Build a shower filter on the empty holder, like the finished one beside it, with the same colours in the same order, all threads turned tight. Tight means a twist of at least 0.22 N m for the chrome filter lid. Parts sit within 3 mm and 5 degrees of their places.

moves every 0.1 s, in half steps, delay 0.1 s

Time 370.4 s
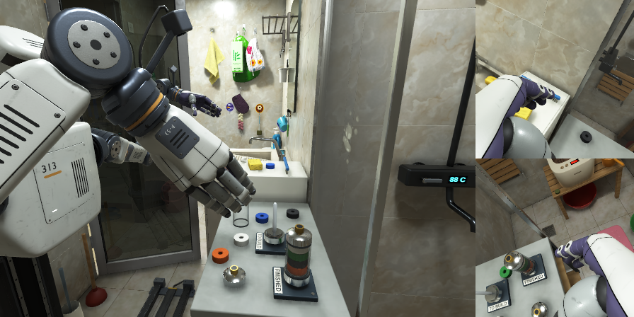C515 R492535343516561578575543451096t515488623i521606624m504606625r487607622l472604602e426550269 L468526507554559440423504436096t515512623i521394624m504394625r487393622l472396602e389575530

hold
B500503498
B500512491
B500524482
B500536473
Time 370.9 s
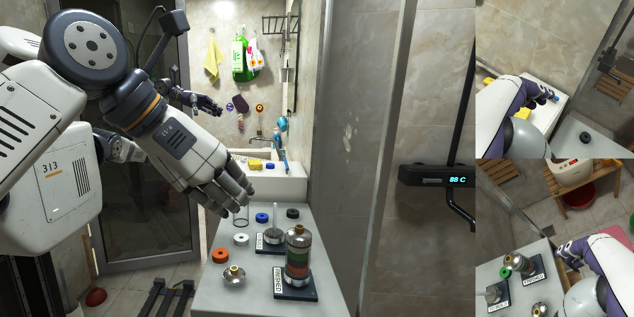C515 R491535344518560578574544449096t515488623i521606624m504606625r487607622l472604602e423550273 L471526508552559439422505438096t515512623i521394624m504394625r487393622l472396602e393575534

B499547466
B497554461
B495560457
B493562454
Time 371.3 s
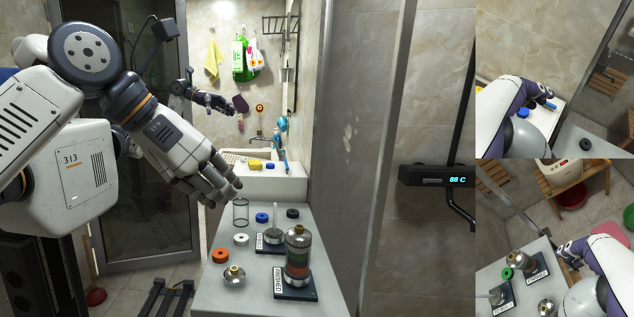C515 R486535353527561575568543441096t515488623i521606624m504606625r487607622l472604602e411550289 L486526519544559433415504447096t515512623i521394624m504394625r487393622l472396602e411574553

B491563453
B489561455
B488556458
B488549463
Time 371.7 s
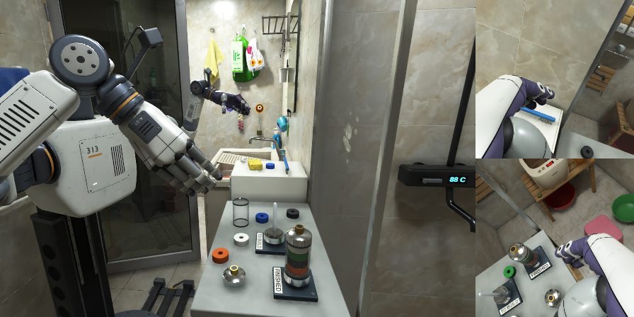C515 R478535365537561570559543432096t515488623i521606624m504606625r487607622l472604602e395550312 L501526529535559427409504460096t515512623i521394624m504394625r487393622l472396602e431574572

B488540469
B490530477
B494519485
B497508493
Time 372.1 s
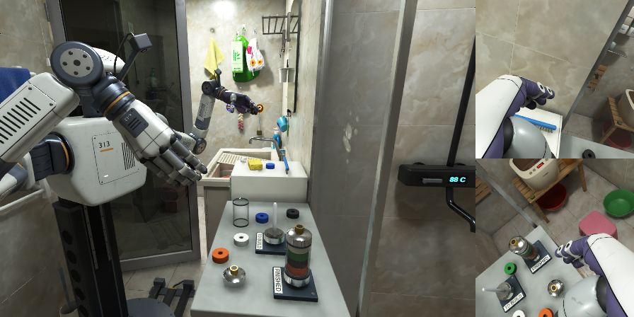C515 R473535372542561567553543427096t515488623i521606624m504606625r487607622l472604602e386550325 L507526534529559425406504467096t515512623i521394624m504394625r487393622l472396602e442575582

hold
hold
hold
hold
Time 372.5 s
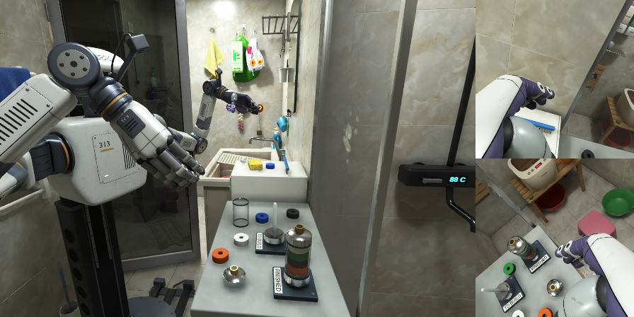C515 R473535370542561567553544427096t515488623i521606624m504606625r487607622l472604602e385550325 L507526532529559425406504467096t515512623i521394624m504394625r487393622l472396602e442575582

hold
hold
hold
hold
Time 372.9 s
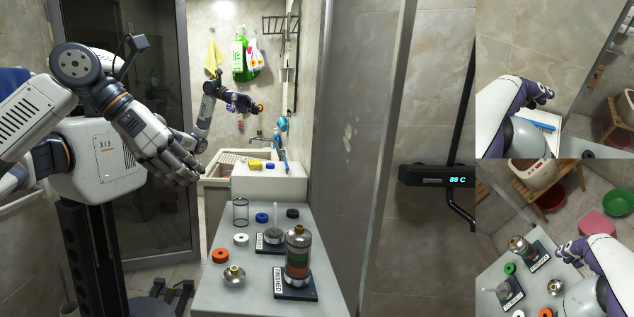C515 R473535371542561567553543427096t515488623i521606624m504606625r487607622l472604602e385550325 L508526533529559425406504467096t515512623i521394624m504394625r487393622l472396602e442575582

Li499500500m500505500r500501500
Li497500500m500529496r500518501l500505503
Li496500500m501553477r501547490l503533506
Li495500500m502552460r502562461l507560489
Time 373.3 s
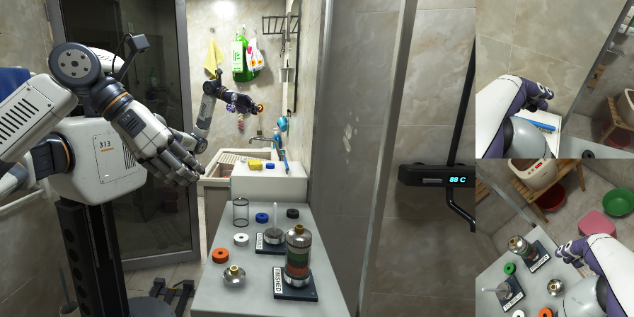C515 R473535371542561567553543427096t515488623i521606624m504606625r487607622l472604602e385550325 L508526533529559425406504467087t515512623i518395624m504426619r488416622l473406607e442575582

Lm502531456r502544450l507557460
Lm501510472r501517458l502529455
Lm500501489r501502480l500504471
Lm500500496l500499489
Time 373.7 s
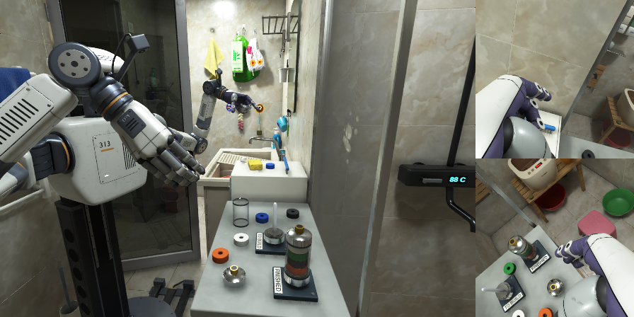C515 R473535371542561567553543427096t515488623i521606624m504606625r487607622l472604602e385550325 L508526533529559425406504467072t515512623i515395624m506456576r490459568l478461564e442575582

hold
Lr500500499l501500498
Ri499500500m500495500r500499500
Ri497500500m500471496r500482501l500495503
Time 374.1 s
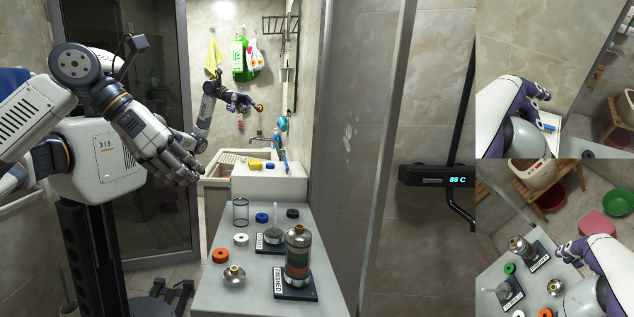C515 R473535371542561567553543427096t515488623i521606624m504605625r487606622l472604602e385550325 L508526533529559425406504467072t515512623i515395624m506456574r490460566l479461560e442575582

Ri495500500m501447477r501452490l503467506
Ri495500500m502448460r502438461l507440489
Rm502469456r502457449l507443460
Rr501483462l502471455
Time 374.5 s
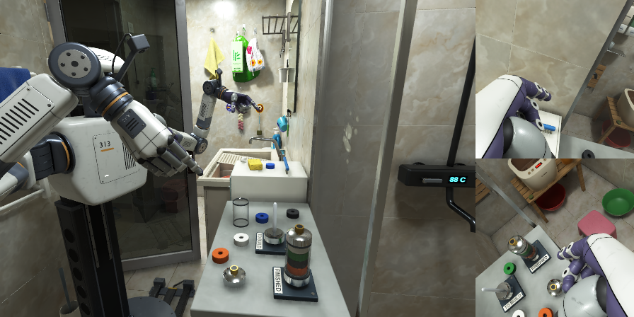C515 R473535371542561567553543427072t515488623i515605624m506546587r489542586l478544591e385550325 L508526533529559425406504467072t515512623i515395624m506456574r490460566l479461560e442575582

Rm500499489r501498481l500496471
Rm500500496l500501489
Rr500500495l501500496
Rm500499499r500500498
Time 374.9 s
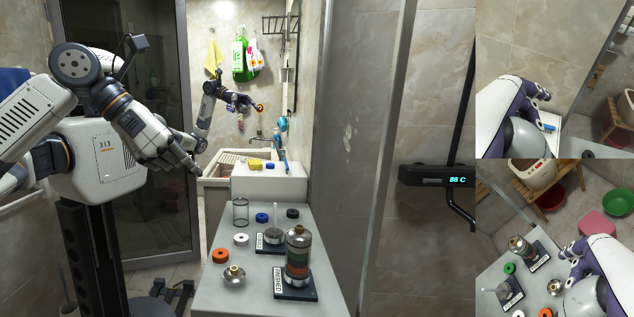C515 R473535371542561567553543427072t515488623i515605624m506544575r490540567l478539561e385550325 L508526533529559425406504467072t515512623i515395624m506456574r490460566l479461560e442575582

hold
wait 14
R501524510497502500500t500509502i500485502 L510514479501498501500
R504550524494504500500t500512502i500484502 L524528458506494503500
R506578536489506500500t500512501i500492501 L537542434510490507500
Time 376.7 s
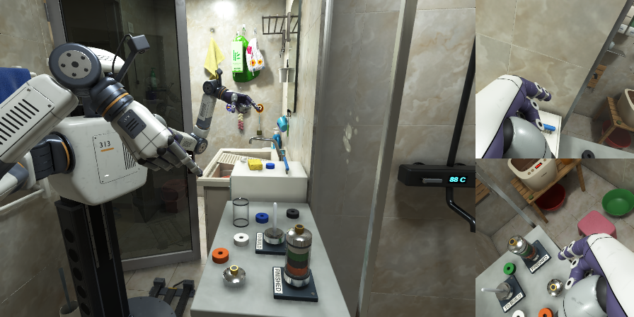C515 R473538372543562566553542426062t515493624i515597625m506543574r490540566l479539560e385552325 L509528530529560426406504466072t515512623i515395624m506456574r490460566l479461560e442574582

R507594543483508500500t500509500i500497500 L546550418514486509500
R507602548480510500500t500508501i500490500m500500499r500500499l500500499 L549556409515484510500
R507604551480512500500t500502500i500498500m501500500 L549558409517482512500
R507604551479514501500t500511500i500490500m500500499 L549558409517480512500
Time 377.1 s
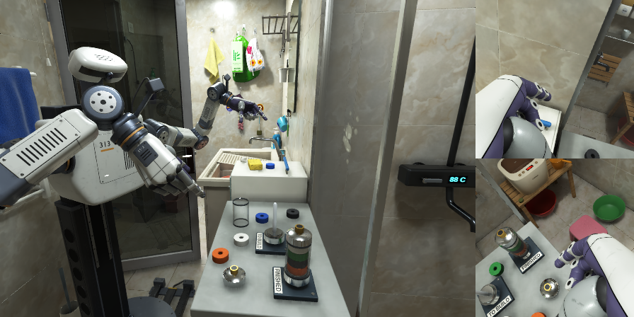C515 R475557381547569556548533419045t515505625i515586626m506543574r490540566l479539560e387559326 L518539514532569435410501457072t515512623i515395624m506456574r490460566l479461560e446561584

R506604550476514501500t501525497i502479498m500500497r500500497l501500497 L550558411517480512500
R506604550476514501500t500499500i500499500m499500500r500501500l501500500 L550556411517482512500
R509604550477514499500t500489500i500512500m500500501r500500501l500500501 L546554415515486510500
R507604551477512499500t499484500i499517500e560534540 L537546429511490506500e558404445
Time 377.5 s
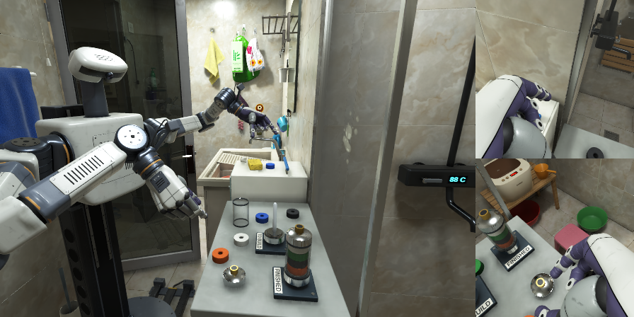C515 R476579391551577539539519410030t516516625i516577626m506543573r490540565l479539558e398567332 L528551496533579448416500446072t515512623i515395624m506456574r490460566l479461560e458534577

R507604551477512499500r500500501e561510538 L529532450506492503500e544442450
R507602551480512500500e568488540 L516516473
R507598548483510500500e570482544
R505582540487508501500e560484540 L499500501500500500500
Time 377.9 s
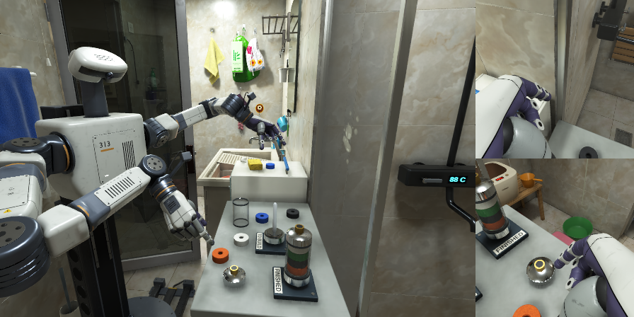C515 R478601400555581523531505405047t515504625i515590625m506543574r490540566l478539560e411567341 L533557487534582453419500442072t515512623i515395624m506456574r490460566l479461560e464527571

R504560527490504501500e545486532
R501532513496502501500
hold
hold
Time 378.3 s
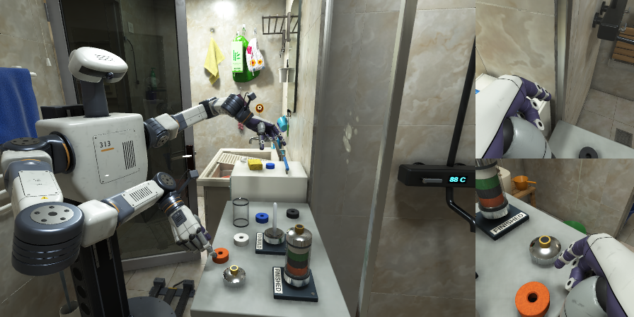C515 R479612405555582516529500404048t515504624i515590625m506543574r490540566l478539560e417565345 L533557487534582453419500442072t515512623i515395624m506456574r490460566l479461560e464527571

hold
hold
hold
hold
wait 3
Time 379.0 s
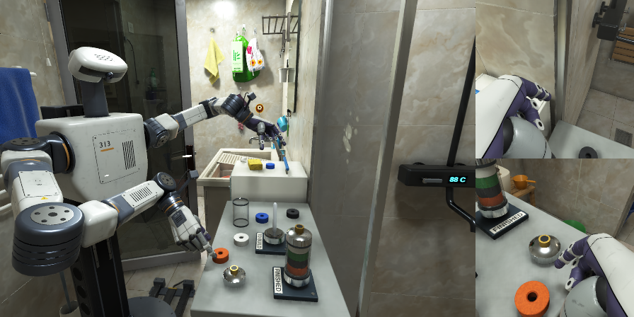C515 R479612405555582517529500404048t515504624i515590625m506543574r490540566l478539560e417565345 L533557487534582453419500442072t515512623i515395624m506456574r490460566l479461560e464527571

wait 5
R501502501t500501500i500499500
R508514503t500505500i500495500e510490507
R517526506i500495500e519482515
R522532509t500504500i500495500e525476518
R524534510t500504500i500495500e526480522
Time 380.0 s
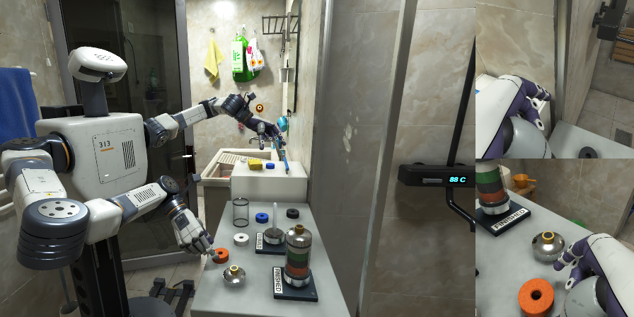C515 R481616406555582516529500404041t515508624i515585625m506543574r490540566l478539560e420563347 L533557487534582453419500442072t515512623i515395624m506456574r490460566l479461560e464527571

R521530508i500495500e521486519
R516522502t500504500i500495500e514492514
R507512502t500503500i500495500e508496509
Rt500503500i500495500
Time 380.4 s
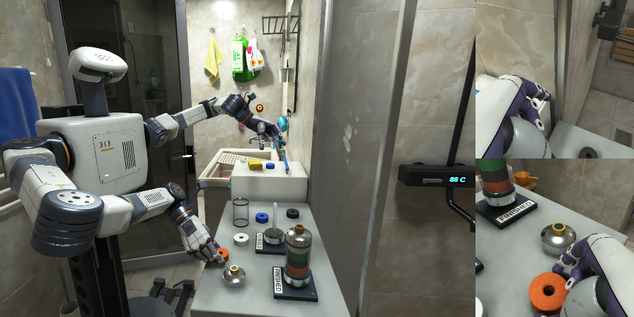C515 R485621407555582517529500404033t515513624i515578625m506543574r490540566l478539560e424560350 L533557487534582453419500442072t515512623i515395624m506456574r490460566l479461560e464527571

Rt500504500i500495500
Rt500504500i500495500
Rt501502500i500498500
Rt501508499i501492499m500500499r500500498l501500499
Rt501514498i501486497m500500497r500500497l501500497
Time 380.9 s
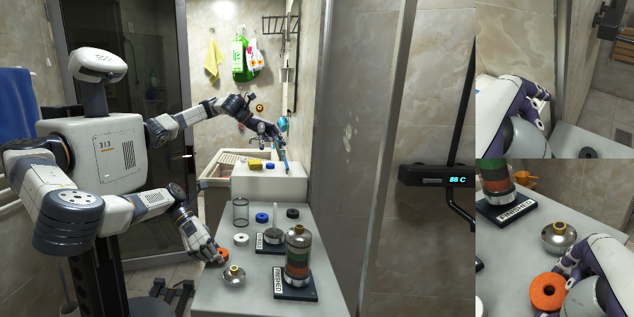C515 R485621407555582517529500404030t515514625i515575626m506543574r490540566l478539560e424560350 L533557487534582453419500442072t515512623i515395624m506456574r490460566l479461560e464527571

Rt501516498i502484497
Rt501517497i502483496m500500497r500500497l501500497
Rm500500497r500500497l501500497
Rm500500497
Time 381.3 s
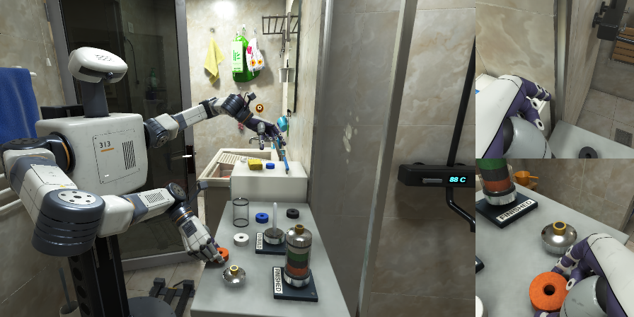C515 R485621407555582517529500404028t515516624i516574625m506544570r490540562l479539556e424560350 L533557487534582453419500442072t515512623i515395624m506456574r490460566l479461560e464527571

Rm500500497r500500497l500500498
hold
R503496500m500500497r500501497l500501498
R510478502e510468504
R524458505m500500497l500501498e517444509
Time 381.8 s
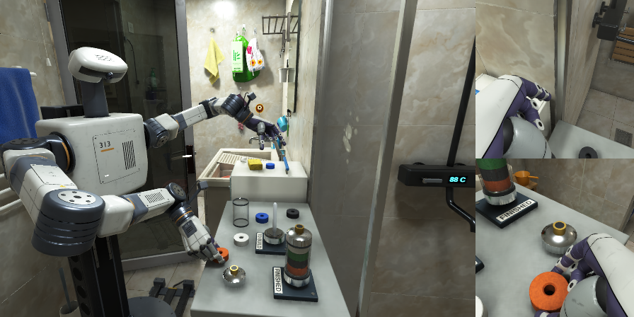C515 R485620407555582517529500404028t515516624i516574625m506544566r491540558l479540553e424558351 L533557487534582453419500442072t515512623i515395624m506456574r490460566l479461560e464527571

R541438511
R556426515m500501498r499501499l500501499
R566418517
R567420519
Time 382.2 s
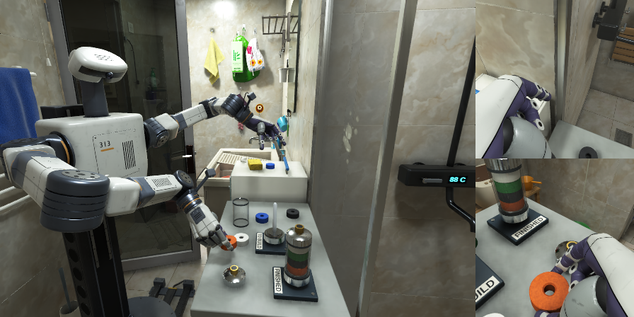C515 R494607410555582517529500404028t515516624i516574625m506544563r490541557l479541551e429548355 L533557487534582453419500442072t515512623i515395624m506456574r490460566l479461560e464527571

R567422519m500501500r500502499l500501500
R569422517
R569424517
R565430518
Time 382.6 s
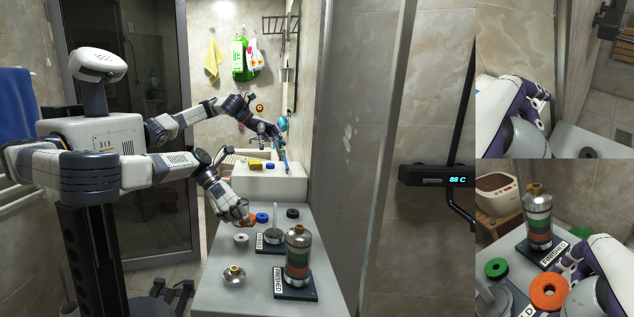C515 R509591413555582517529500404029t515516624i516574625m506545563r490543556l478542551e433539362 L533557487534582453419500442072t515512623i515395624m506456574r490460566l479461560e464527571

R551446515
R536462512
R518482505
hold
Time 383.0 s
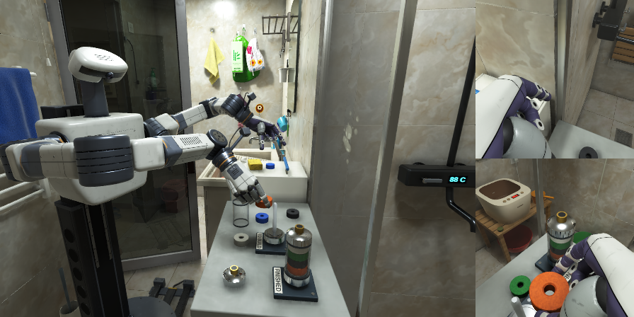C515 R518581416554582517529500404029t515516624i516574625m506545563r490543556l478542551e436536367 L533557487534582453419500442072t515512623i515395624m506456574r490460566l479461560e464527571

hold
hold
R500500500
hold
hold
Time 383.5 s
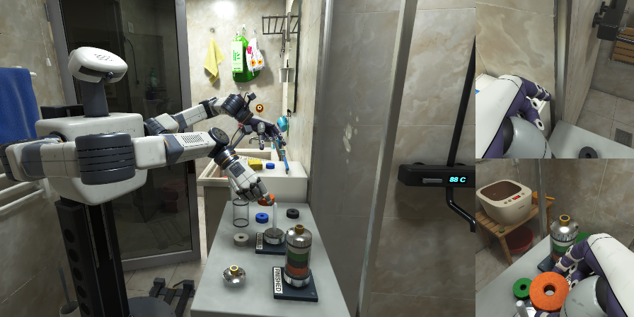C515 R519580416555582517529500404029t515516624i516574625m506545563r490543556l478542551e436536367 L533557487534582453419500442072t515512623i515395624m506456574r490460566l479461560e464527571

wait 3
R519502517
R537504533
R540512536499500501500t503517498i501484497
R531520526e519524537
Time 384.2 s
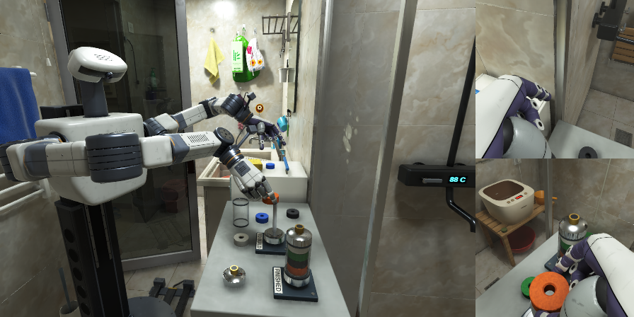C515 R524582421554582516529500404029t515516624i515574625m506545563r490543556l478542551e439537374 L533557487534582453419500442072t515512623i515395624m506456574r490460566l479461560e464527571

R518528513e511542517
R506536503e506540506
R499558499e501540499
R500578500t500516497e500558500 Le500500500
